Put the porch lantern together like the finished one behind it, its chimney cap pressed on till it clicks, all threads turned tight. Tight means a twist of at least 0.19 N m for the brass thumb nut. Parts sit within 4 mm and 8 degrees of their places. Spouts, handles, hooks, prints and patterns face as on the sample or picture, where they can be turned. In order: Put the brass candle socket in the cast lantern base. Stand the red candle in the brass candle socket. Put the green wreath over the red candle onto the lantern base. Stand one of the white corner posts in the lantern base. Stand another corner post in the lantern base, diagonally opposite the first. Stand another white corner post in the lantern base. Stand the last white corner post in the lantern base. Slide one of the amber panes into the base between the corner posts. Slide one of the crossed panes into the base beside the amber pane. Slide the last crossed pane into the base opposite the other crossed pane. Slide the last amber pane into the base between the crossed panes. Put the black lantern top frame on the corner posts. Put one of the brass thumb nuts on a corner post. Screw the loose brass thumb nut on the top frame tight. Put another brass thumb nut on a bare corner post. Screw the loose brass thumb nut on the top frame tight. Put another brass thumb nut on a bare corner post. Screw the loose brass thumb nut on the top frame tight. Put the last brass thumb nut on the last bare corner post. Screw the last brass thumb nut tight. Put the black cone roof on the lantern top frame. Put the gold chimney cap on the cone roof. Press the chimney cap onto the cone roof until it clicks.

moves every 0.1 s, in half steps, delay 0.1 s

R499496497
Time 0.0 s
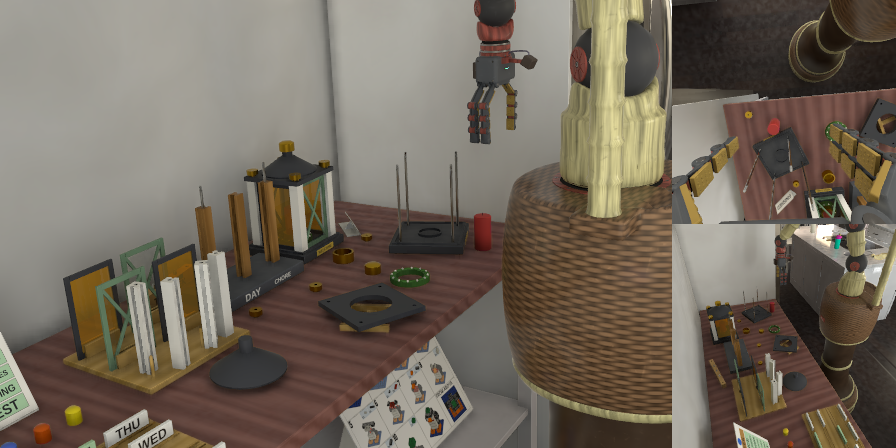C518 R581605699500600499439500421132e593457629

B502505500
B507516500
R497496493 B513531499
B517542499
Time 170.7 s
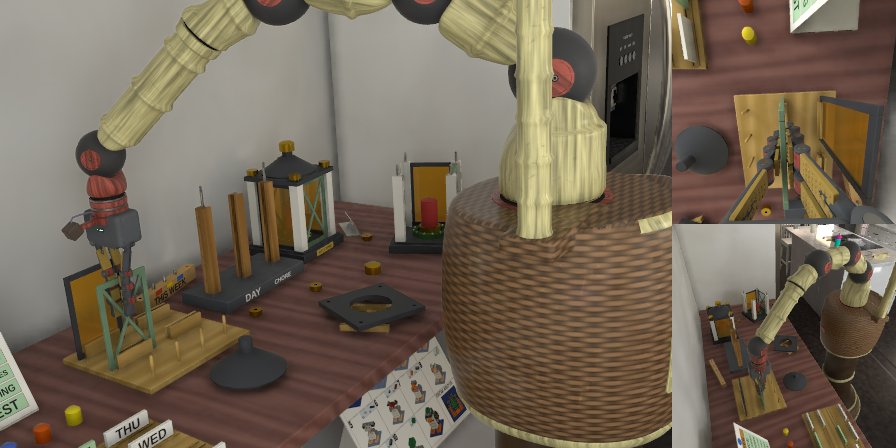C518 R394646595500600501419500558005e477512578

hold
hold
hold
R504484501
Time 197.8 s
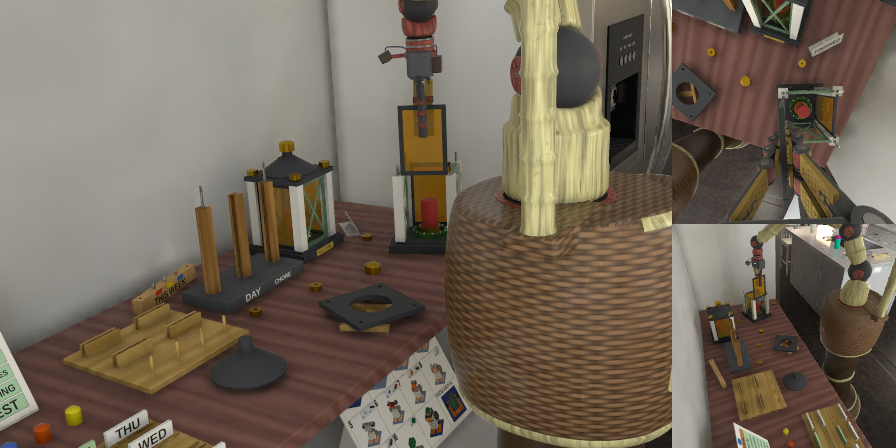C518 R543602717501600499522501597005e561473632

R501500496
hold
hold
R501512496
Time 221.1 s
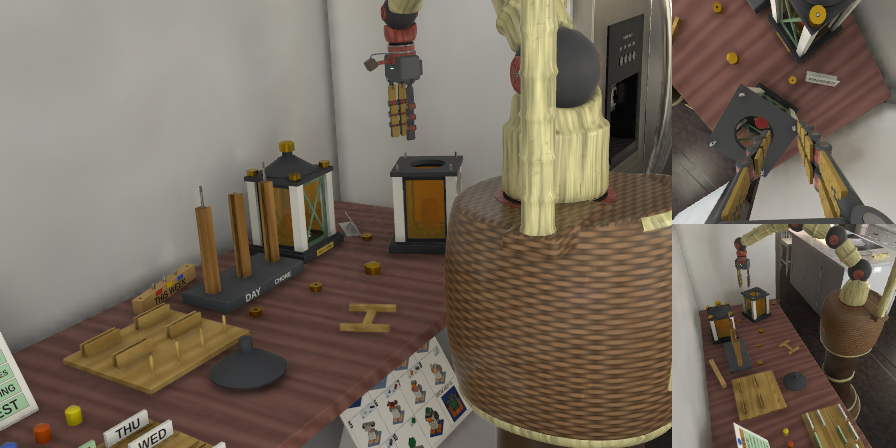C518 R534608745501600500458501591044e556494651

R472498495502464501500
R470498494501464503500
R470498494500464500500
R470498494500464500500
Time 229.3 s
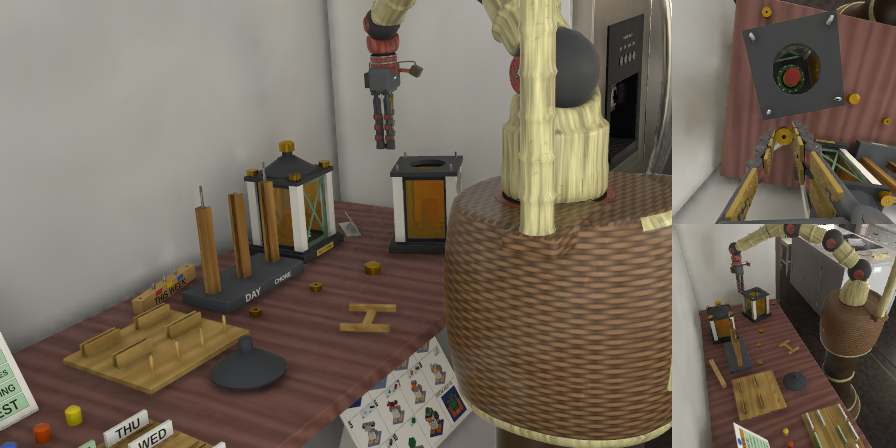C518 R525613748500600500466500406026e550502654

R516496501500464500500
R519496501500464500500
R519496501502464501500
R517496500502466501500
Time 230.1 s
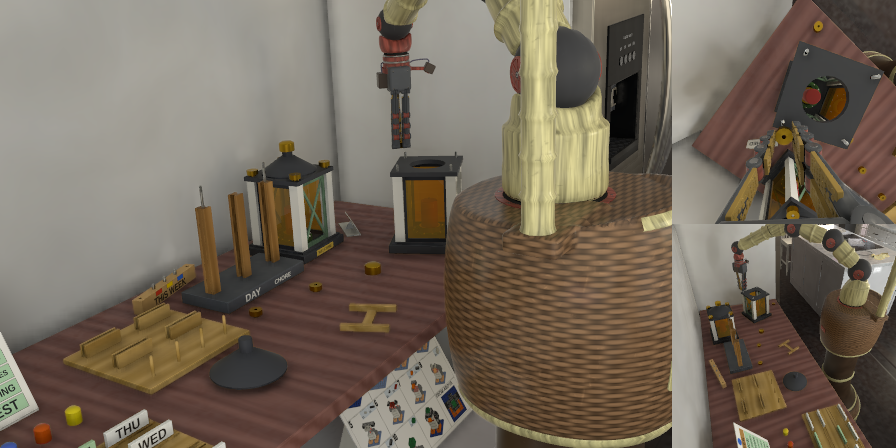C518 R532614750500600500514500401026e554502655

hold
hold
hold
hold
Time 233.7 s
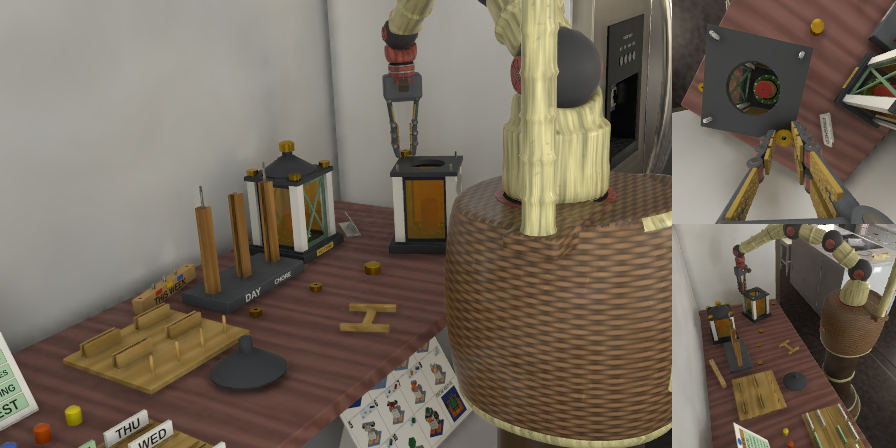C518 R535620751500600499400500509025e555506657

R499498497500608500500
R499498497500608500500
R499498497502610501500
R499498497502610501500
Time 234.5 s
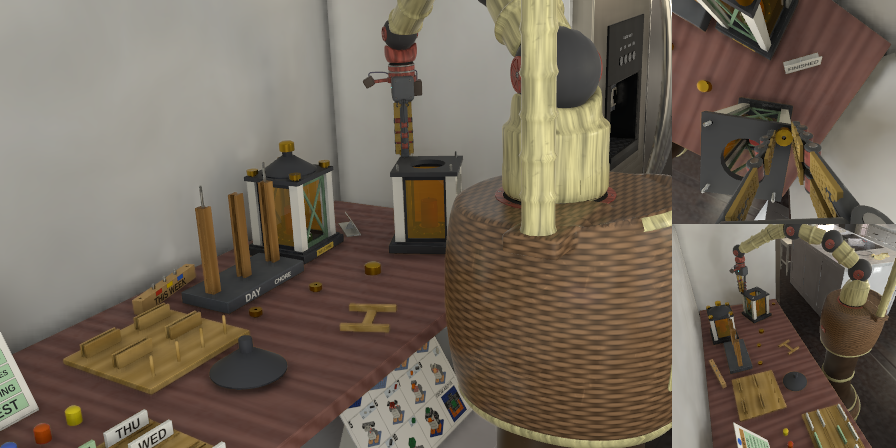C518 R534620751500600499513501599025e555505657

R499498497500610500500
R499498497500610500500
R499498497500602500500
R499498497500564500500
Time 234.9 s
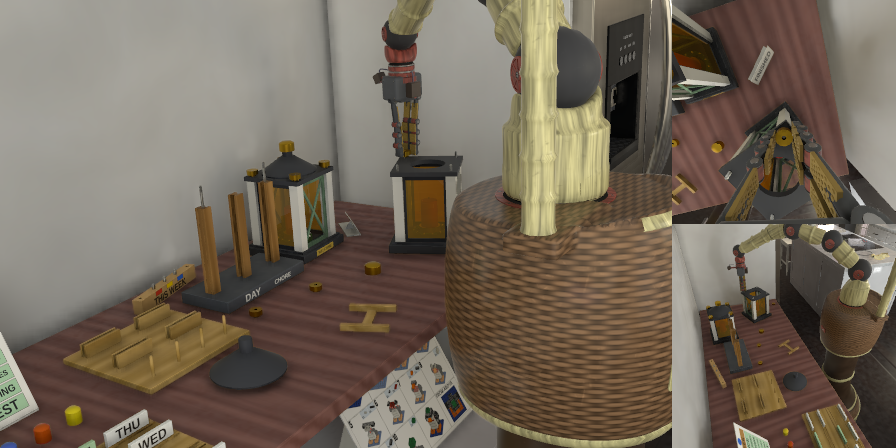C518 R534620751500600500581500559025e555506657

hold
hold
hold
R499498497500502500510
R499498497500502500509
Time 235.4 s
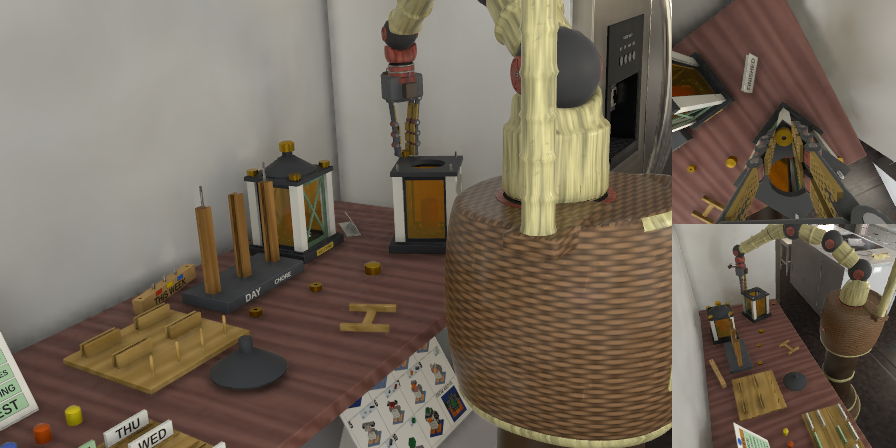C518 R534620751500600499590500543025e555506657

hold
hold
hold
hold
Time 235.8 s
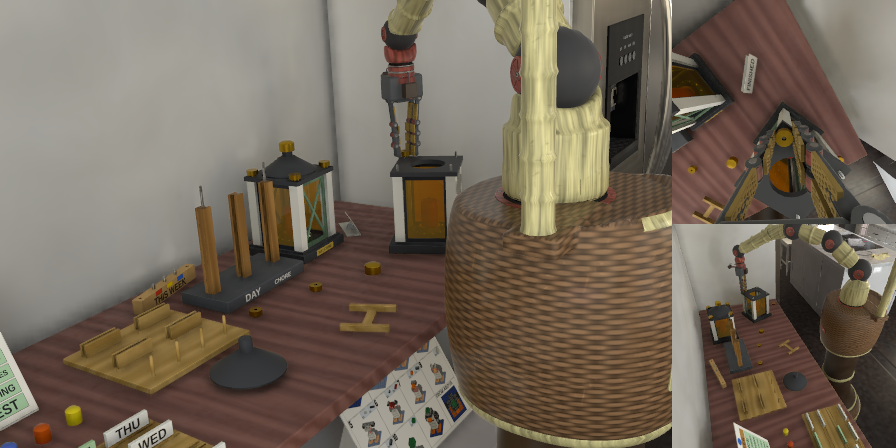C518 R534620751500600499591500542030e555506657

R502494494502476501500
R502494494502434501500
R502496494500404500500
R501496496500394500500
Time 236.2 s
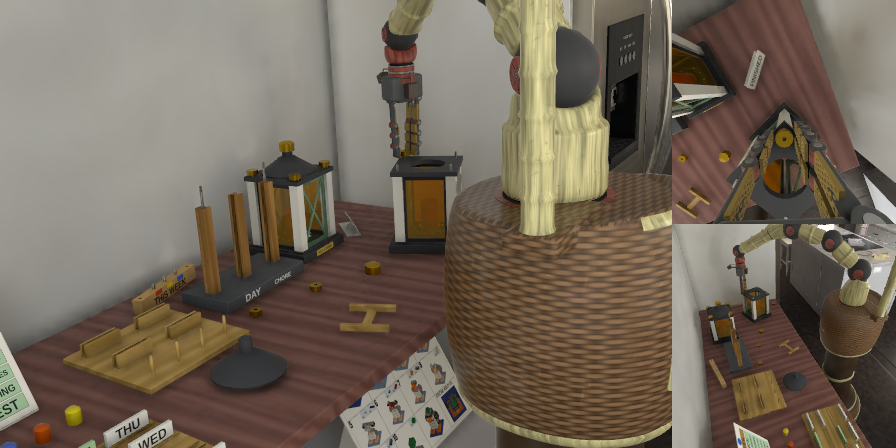C518 R534620751500600500579500562034e555505657

R501496496500394500500
R501496496501394498500
R501496496501394498500
R501494496500394500500
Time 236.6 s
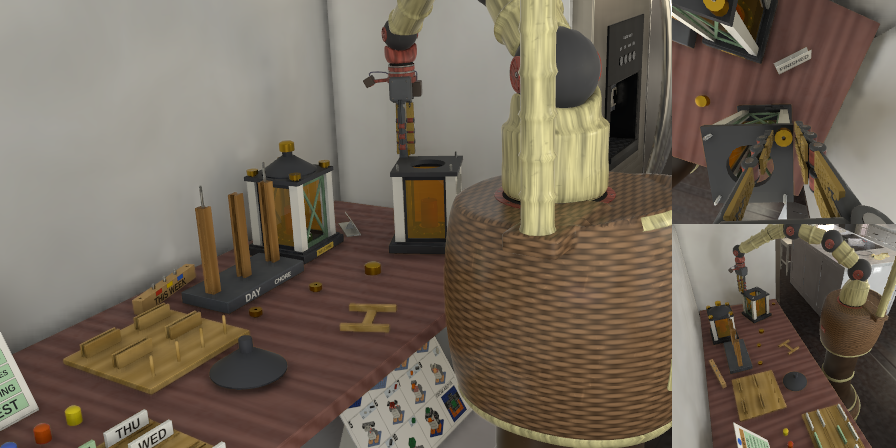C518 R534620751500600500511500599034e555505657

R501494496500394500500
R502496497500394500500
R501496496500394500500
R501496496500394500500
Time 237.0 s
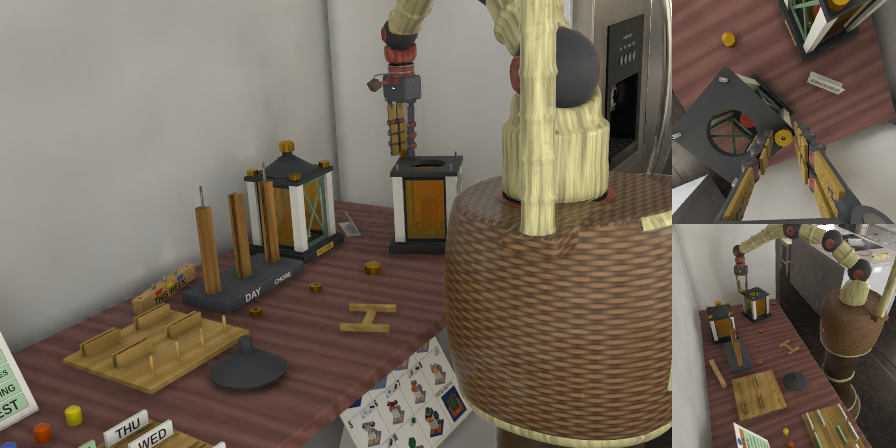C518 R534620751500600500437500577034e555505657

R501494496500394500500
R501494496500394500500
R501496498500394500500
R499496497500394500500
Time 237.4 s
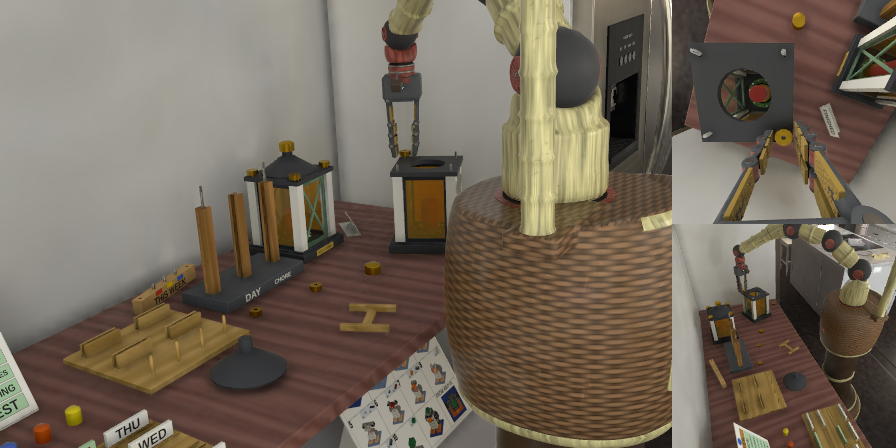C518 R534620751500600500400500509034e555505657

R501496496500394500500
R501494496501394498500
R501496496503396499500
R501496496500396500500
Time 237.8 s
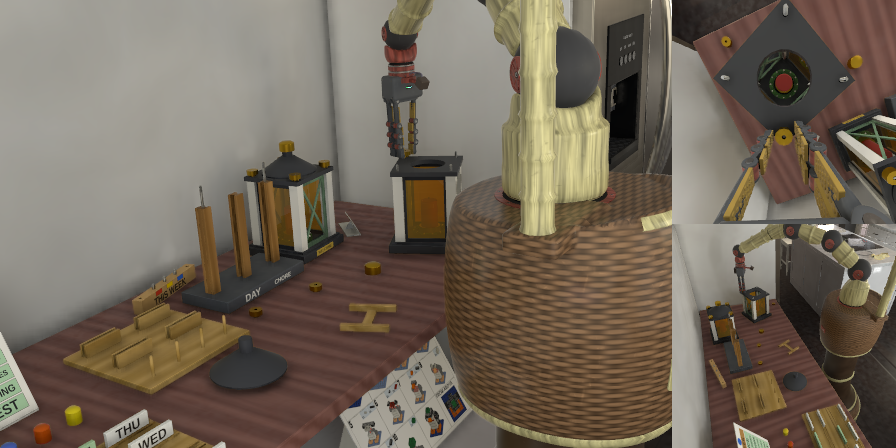C518 R534620751500600499424500435034e555505657

R502496497500394500500
R501494498500394500500
R501496496500394500500
R499496494500394500500
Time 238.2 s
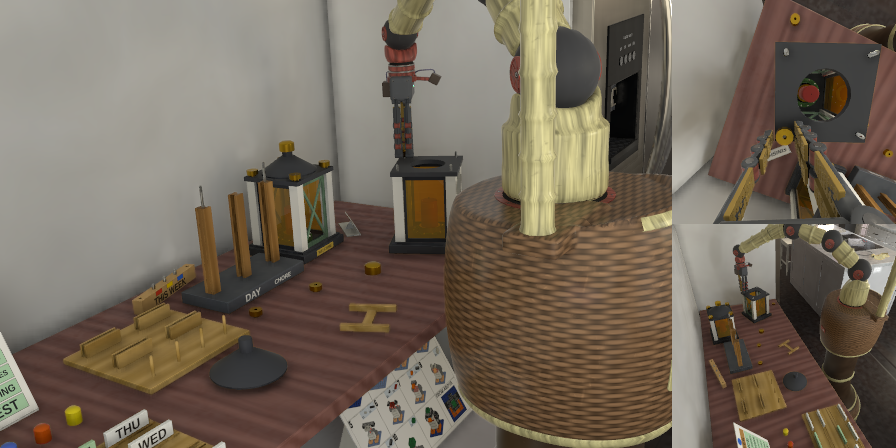C518 R535620751500600500493500400034e555505657

R499494494500394500500
R501494496502394501500
R501496498502394501500
R502496497500394500500
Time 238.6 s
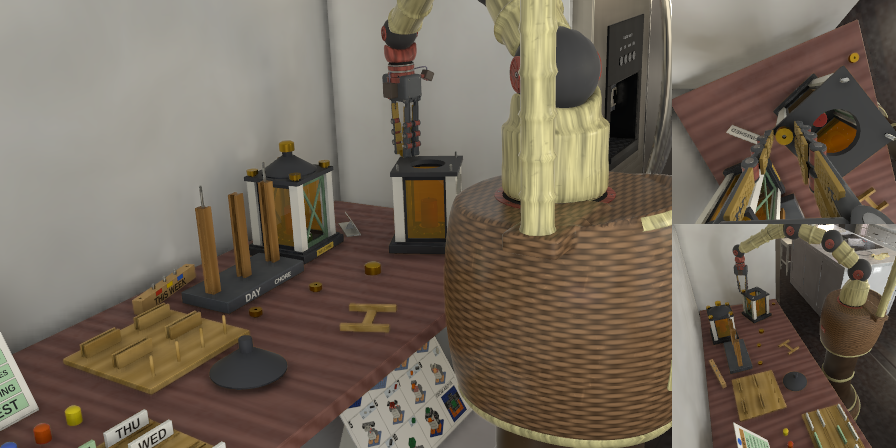C518 R534619751500600500566500425034e555505657

R501494496501418498500
R501496496500460500500
R499496494500490500500
hold
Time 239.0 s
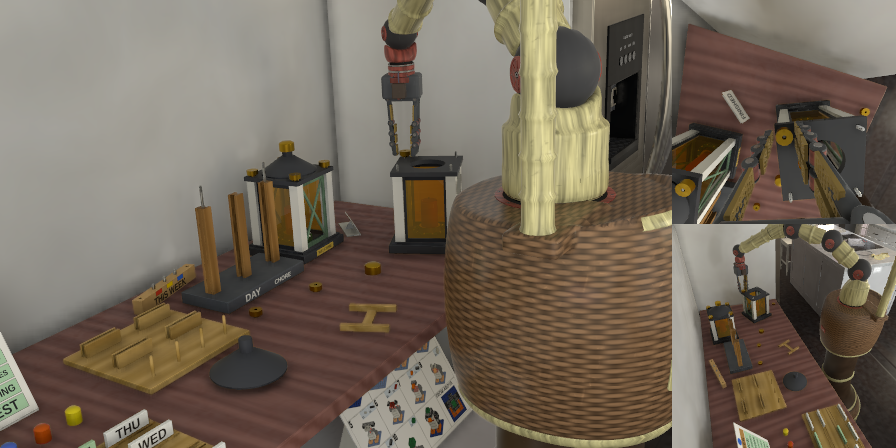C518 R534619751500600499596500473034e555505657

hold
R502496497500500500479
hold
hold
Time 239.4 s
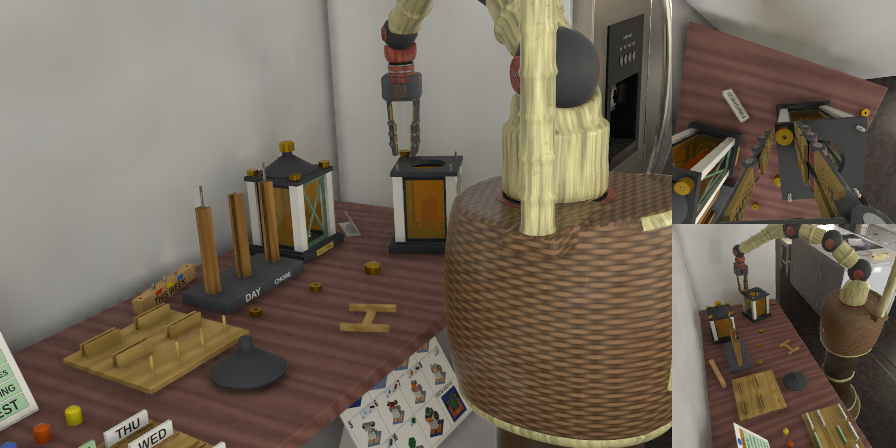C518 R534619751500600499596500473034e555505657

hold
hold
hold
hold
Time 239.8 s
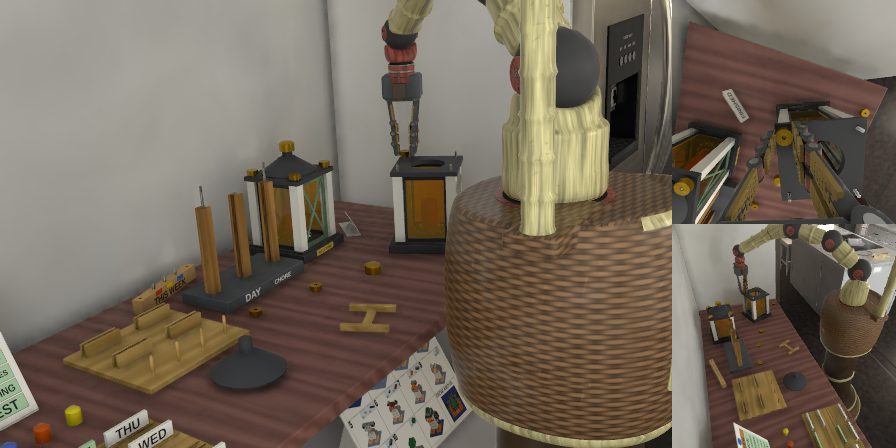C518 R534620751500600499596500473026e555505657

hold
R501496496500524500500
R501496496500566500500
R501496496500596500500
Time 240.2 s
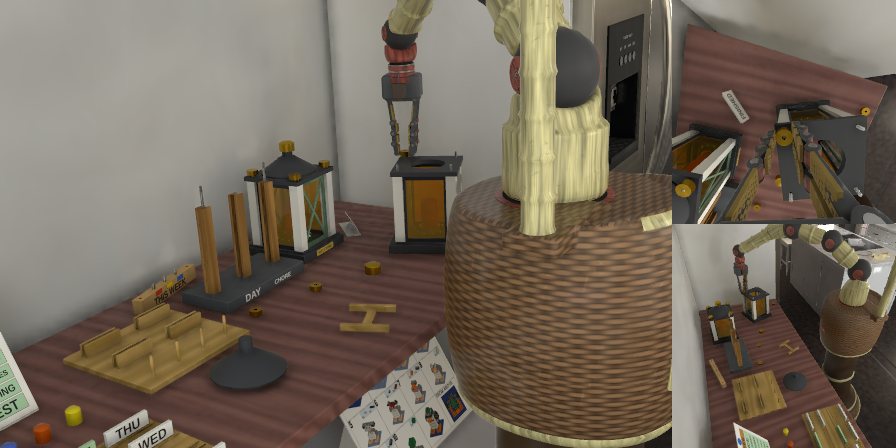C518 R535620751500600499594500467025e555505657

R501496496500606500500
R499496494500606500500
R499496494500606500500
R498496496500606500500
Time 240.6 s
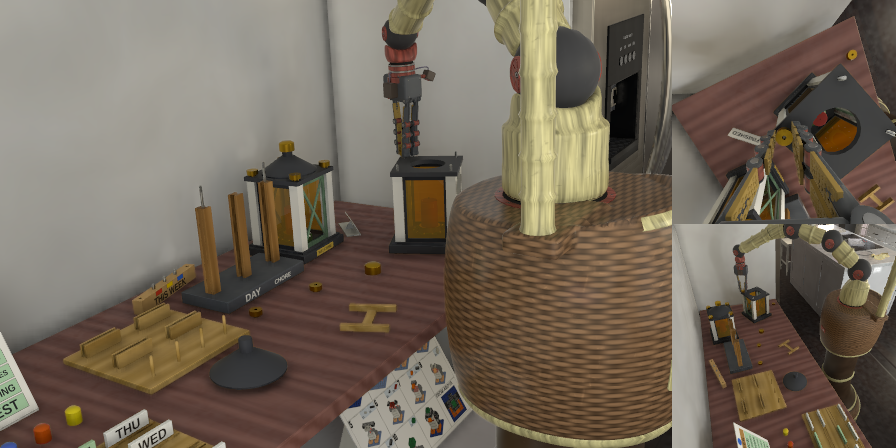C518 R535620751500600500546500411025e555505657

R498496496500606500500
R498496496500606500500
R498496496500606500500
R499496497500606500500
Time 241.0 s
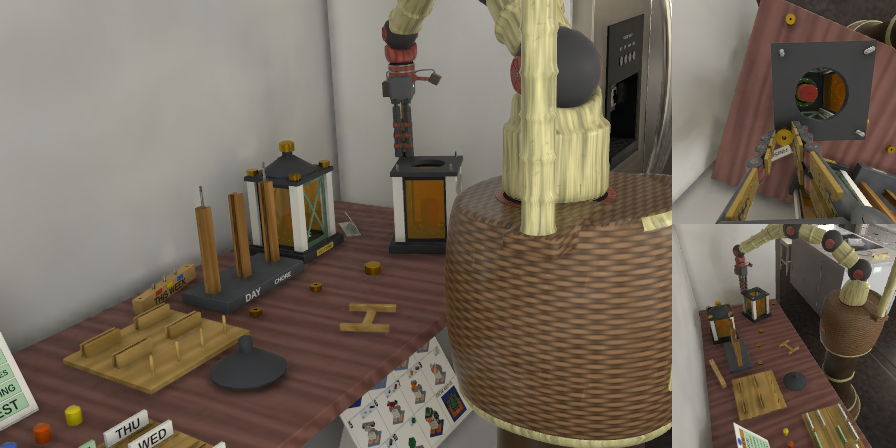C518 R535620751500600499469500405025e555505657

R499496497502606501500
R499496497502606501500
R499496497500606500500
R498496499500606500500
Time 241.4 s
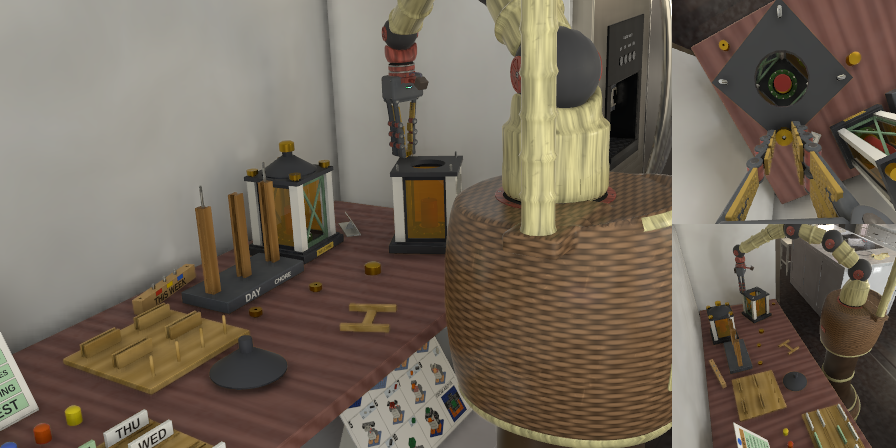C518 R535620751500600500410500456025e555505657

R498496499502606501500
R499496497502606501500
R499496497502606501500
R499496497502606501500
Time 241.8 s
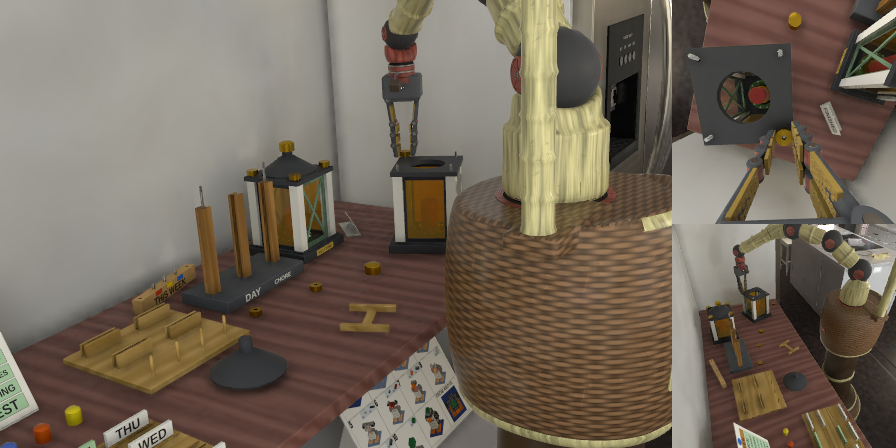C518 R535620750500600499406501533025e555505657

R499496497502606501500
R499496497500606500500
R501496498500606500500
R501496498502606501500
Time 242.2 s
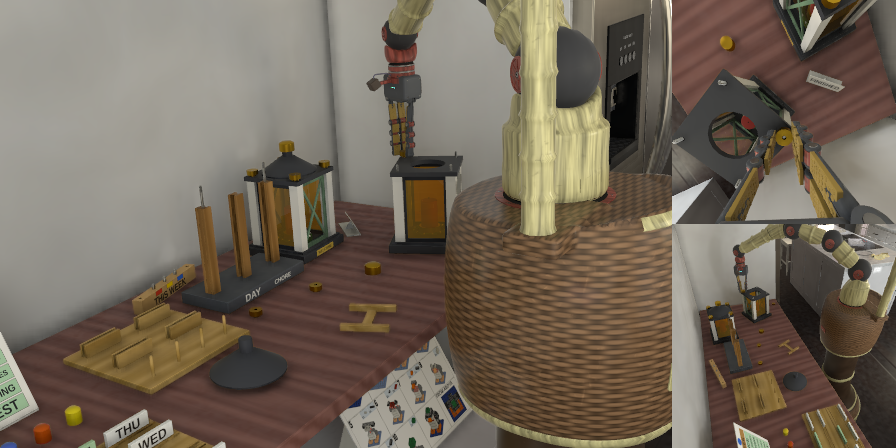C518 R534620751500600499457501591025e555505657

R501496498500606500500
R501496498500606500500
R499496497501606498500
R499496497501606498500
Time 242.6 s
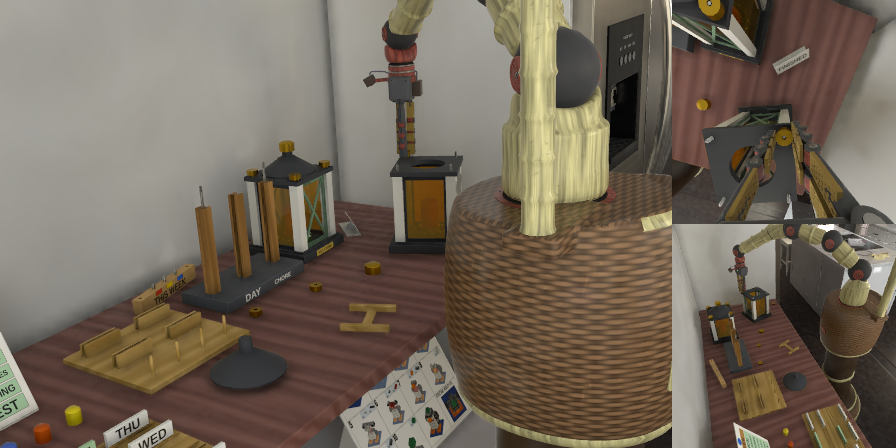C518 R534620751500600499535501594025e555505657

R501496496500606500500
R501496496502582501500
R501496496500540500500
R501496496500512500500
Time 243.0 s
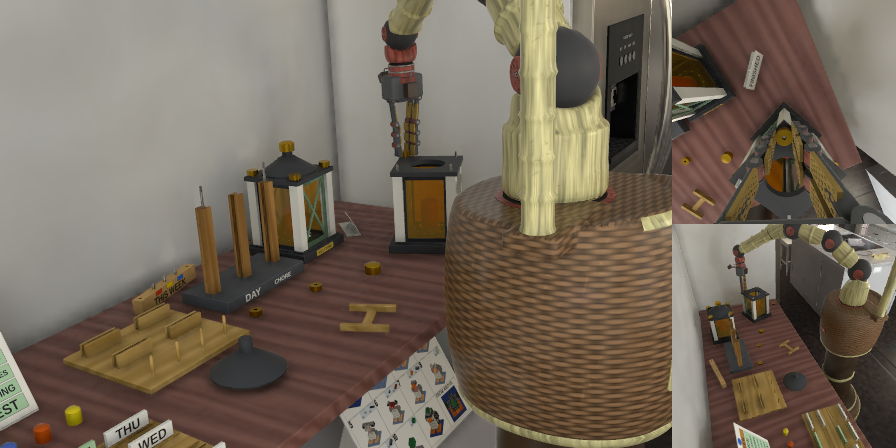C518 R534620751500600500588500547025e555505657

hold
hold
R501496496500498500510
R501496496500498500509
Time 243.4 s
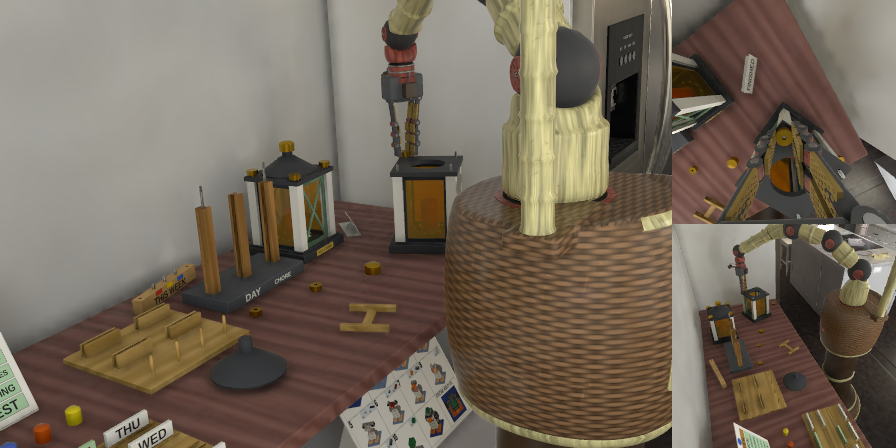C518 R534620751500600499591500542025e555505657

hold
hold
hold
hold
hold
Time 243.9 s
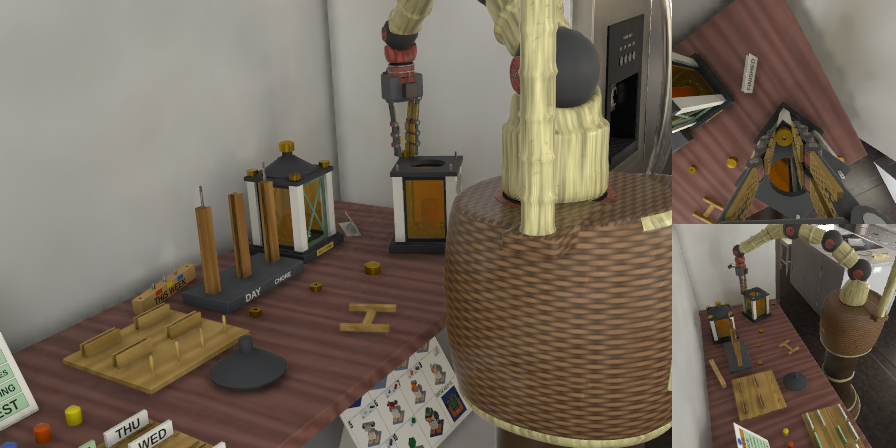C518 R534620751500600499590500543027e555505657

hold
R501496496500476500500
R501496496502432501500
R499496497502400501500
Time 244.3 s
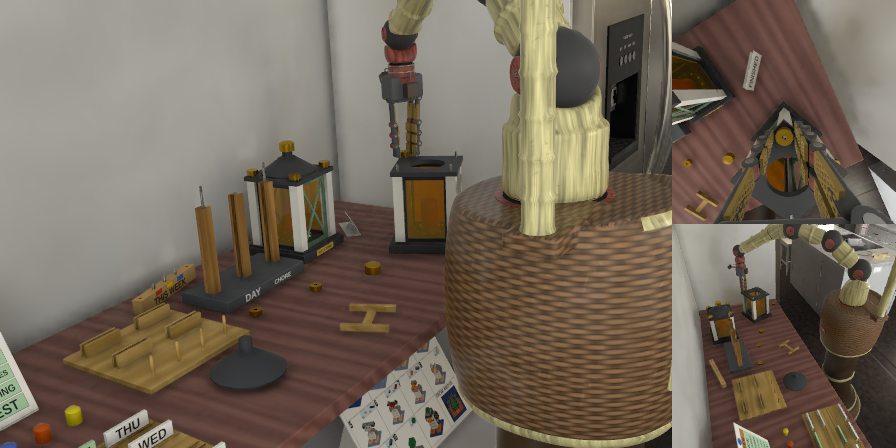C518 R534620751500600499584500555034e555505657

R502494497501390498500
R502494497501388498500
R501496496500388500500
R501496496500390500500
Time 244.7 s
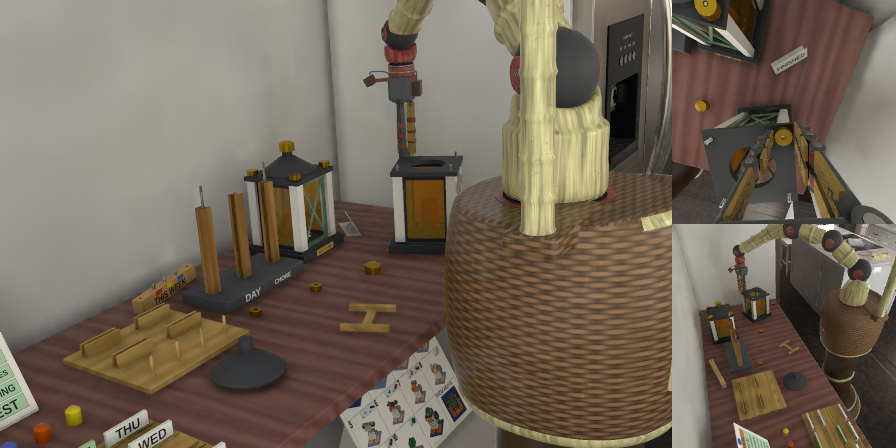C518 R534620751500600500517500599034e555505657

R501496496500390500500
R501494496500388500500
R499496497500388500500
R499496497500390500500
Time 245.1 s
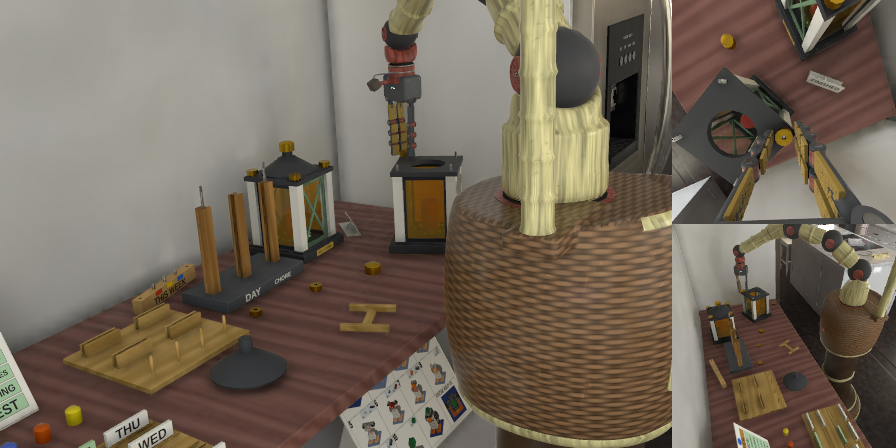C518 R534620751500600500438500579034e555505657

R501496496500390500500
R501494496500388500500
R501496496500388500500
R501496496500390500500
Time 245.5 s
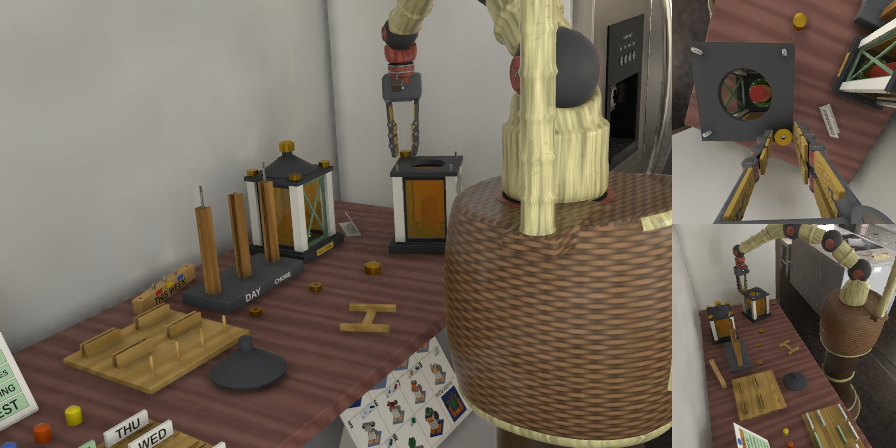C518 R534620751500600499400500507034e555505657

R501496496500390500500
R501496498502388501500
R501496498502388501500
R501496496501390498500
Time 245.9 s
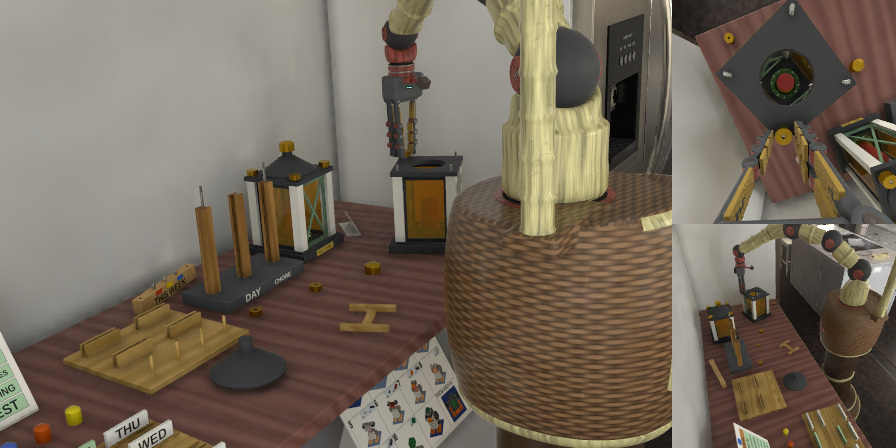C518 R534620751500600500428499431034e555505657

R501494496501390498500
R499496494500388500500
R501496496500388500500
R502496497500390500500
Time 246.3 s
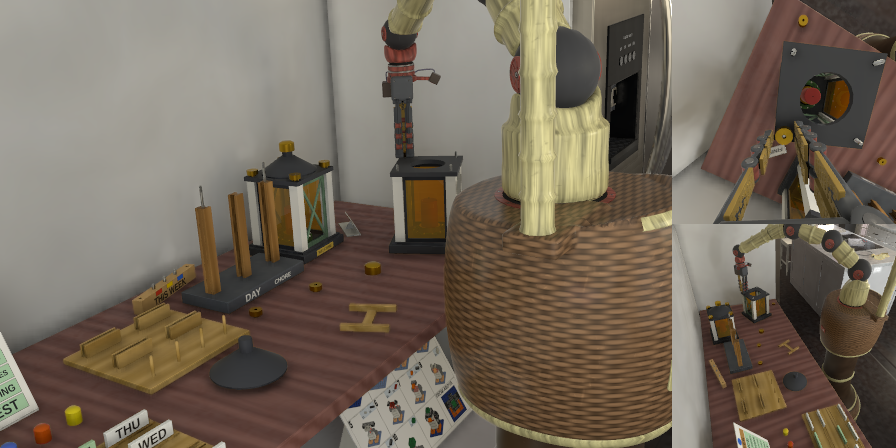C518 R534620751500600499502499400034e555505657

R502494497500390500500
R501496496502388501500
R498496496502388501500
R501496496500390500500
